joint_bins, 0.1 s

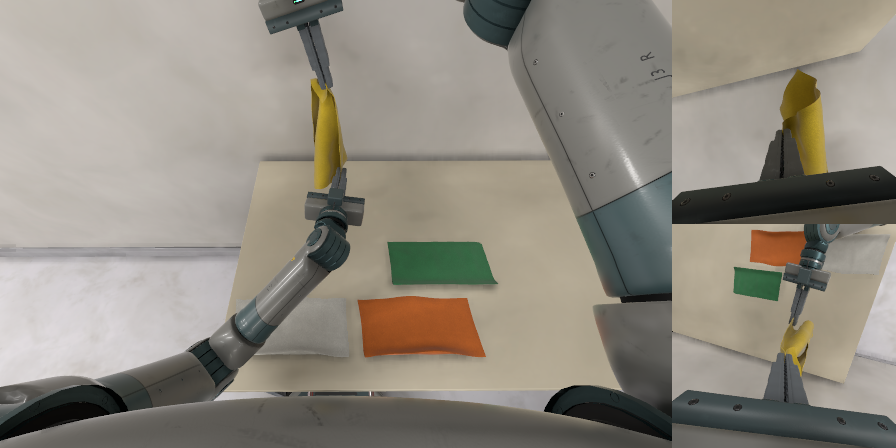R joints 106 -2 -95 58 96 -104 56, 699 22 1257, 8 -25 -96, -4 97 -25, 2. L joints 14 5 -46 114 -38 -59 44, 651 -13 1037, 97 -12 -19, 13 99 4, 2. Torso joints 845. Base. Head 0 55. Camera 128 0 1559, 57 0 -82, 0 -100 0

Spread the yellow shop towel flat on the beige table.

126 133 130 135 127 134 131 0 128 139 127 132 131 134 126 0 128 128 128 128 128 128
